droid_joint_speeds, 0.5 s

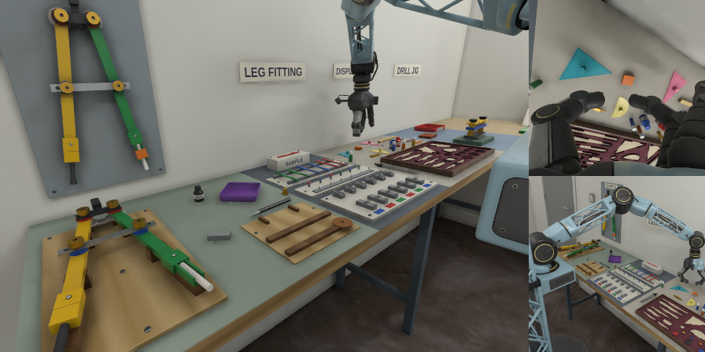R joints 12 63 -49 73 47 59 7, 725 -523 78, 3 -10 -100, 33 -94 10, 37, tips 0 -31 158, 30 124 157, 0 29 160, -30 123 159. Torso joints 490. Camera 134 533 297, 71 -62 -33, -67 -74 -4

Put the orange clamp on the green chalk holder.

[0.08, 0.11, 0.01, -0.15, 0.04, 0.02, -0.01, 0.76, 0.000, 0.000, 0.000, 0.000, 0.000, 0.000, 0.000, 0.000, 0.000, 0.000, 0.000, 0.000, 0.000]
